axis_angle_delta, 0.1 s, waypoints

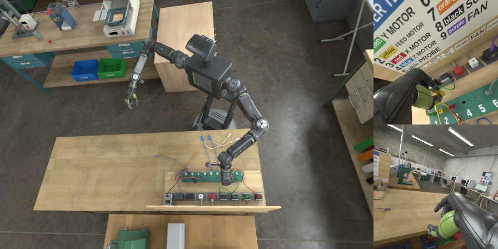R 497 -385 226, 41 45 -79, 89 0 46, 22, tips 15 21 124, 15 72 126, 6 43 74, -10 40 66, -21 39 59. L 557 478 172, -8 -11 -99, -73 -67 13, 0, tips 15 -36 124, 17 -57 126, 7 -45 62, -11 -43 56, -22 -42 51. Base. Camera 772 593 1492, -27 -37 -89, -60 78 -15

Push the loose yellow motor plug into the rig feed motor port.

right position: 0.0 0.0 0.0; gripper: 2.2; thumb: 0.0 -0.1 0.0; index: 0.0 0.1 -0.1; middle: 0.0 0.0 0.0; ring: 0.0 0.0 0.0; little: 0.0 0.0 0.0
left position: 5.7 4.0 -2.2; rotation: 0.07 -0.96 -0.29 1.0; gripper: 0.0; thumb: 0.4 -2.3 -0.9; index: 0.4 2.3 -1.0; middle: 0.0 0.0 0.0; ring: 0.1 0.1 0.0; little: 0.1 0.0 0.1
base: 0.0 0.0 0.0
